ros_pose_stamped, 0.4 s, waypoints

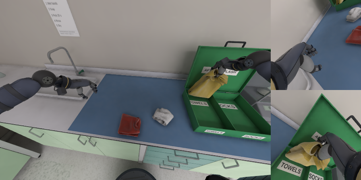R 577 -560 1147, 20 -5 -98, 95 -24 21, 11, tips 8 35 123, 21 60 125, 4 63 125, -13 60 123, -27 59 109. L 552 230 1075, 9 -11 -99, -65 75 -14, 45, tips 15 -17 124, 21 -77 125, 4 -77 126, -13 -78 122, -28 -80 109. Base. Head -6 43. Camera 133 -8 1477, 73 -7 -68, -10 -100 0
right_pose: {position: {x: 0.5765, y: -0.5604, z: 1.1470}, orientation: {x: 0.784, y: 0.612, z: 0.065, w: 0.082}}
right_gripper: {position: 0.0114}
right_thumb: {thumb_x: 0.0079, thumb_y: 0.0355, thumb_z: 0.1230}
right_index: {index_x: 0.0209, index_y: 0.0604, index_z: 0.1251}
right_middle: {middle_x: 0.0045, middle_y: 0.0634, middle_z: 0.1254}
right_ring: {ring_x: -0.0130, ring_y: 0.0601, ring_z: 0.1227}
right_little: {little_x: -0.0274, little_y: 0.0590, little_z: 0.1094}
left_pose: {position: {x: 0.5516, y: 0.2297, z: 1.0749}, orientation: {x: -0.350, y: 0.934, z: -0.065, w: 0.022}}
left_gripper: {position: 0.0454}
left_thumb: {thumb_x: 0.0148, thumb_y: -0.0167, thumb_z: 0.1245}
left_index: {index_x: 0.0208, index_y: -0.0772, index_z: 0.1252}
left_middle: {middle_x: 0.0036, middle_y: -0.0771, middle_z: 0.1258}
left_ring: {ring_x: -0.0126, ring_y: -0.0776, ring_z: 0.1216}
left_little: {little_x: -0.0277, little_y: -0.0797, little_z: 0.1092}
base: {forward: 0.0000, left: 0.0000, turn_left: 0.000}
head: {pan: -0.099, tilt: 0.750}

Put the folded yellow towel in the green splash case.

right_pose: {position: {x: 0.5447, y: -0.5495, z: 1.0849}, orientation: {x: 0.784, y: 0.612, z: 0.065, w: 0.081}}
right_gripper: {position: 0.0003}
right_thumb: {thumb_x: 0.0169, thumb_y: 0.0554, thumb_z: 0.1160}
right_index: {index_x: 0.0204, index_y: 0.0502, index_z: 0.1216}
right_middle: {middle_x: 0.0042, middle_y: 0.0572, middle_z: 0.1230}
right_ring: {ring_x: -0.0127, ring_y: 0.0576, ring_z: 0.1217}
right_little: {little_x: -0.0274, little_y: 0.0594, little_z: 0.1094}
left_pose: {position: {x: 0.5515, y: 0.2297, z: 1.0750}, orientation: {x: -0.350, y: 0.934, z: -0.065, w: 0.022}}
left_gripper: {position: 0.0457}
left_thumb: {thumb_x: 0.0150, thumb_y: -0.0172, thumb_z: 0.1245}
left_index: {index_x: 0.0208, index_y: -0.0767, index_z: 0.1252}
left_middle: {middle_x: 0.0036, middle_y: -0.0772, middle_z: 0.1257}
left_ring: {ring_x: -0.0126, ring_y: -0.0770, ring_z: 0.1216}
left_little: {little_x: -0.0276, little_y: -0.0793, little_z: 0.1092}
